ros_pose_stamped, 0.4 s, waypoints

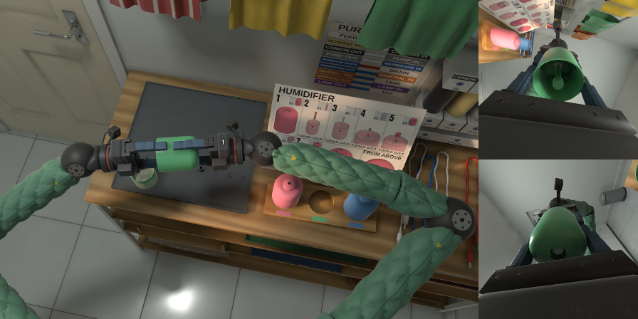R 602 -9 326, 1 100 0, 0 0 -100, 85. L 604 29 326, 0 -100 0, 0 0 100, 85. Base. Camera 147 -117 1330, 39 -3 -92, -8 -100 0
right_pose: {position: {x: 0.6020, y: -0.0091, z: 0.3264}, orientation: {x: -0.707, y: 0.003, z: -0.002, w: 0.707}}
right_gripper: {position: 0.0848}
left_pose: {position: {x: 0.6039, y: 0.0287, z: 0.3264}, orientation: {x: 0.706, y: 0.000, z: -0.003, w: 0.709}}
left_gripper: {position: 0.0848}
base: {forward: 0.0000, left: 0.0000, turn_left: 0.000}

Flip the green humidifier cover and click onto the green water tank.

right_pose: {position: {x: 0.6022, y: -0.0092, z: 0.3267}, orientation: {x: -0.706, y: 0.002, z: -0.004, w: 0.708}}
right_gripper: {position: 0.0749}
left_pose: {position: {x: 0.6041, y: 0.0287, z: 0.3260}, orientation: {x: 0.706, y: 0.000, z: -0.003, w: 0.708}}
left_gripper: {position: 0.1037}
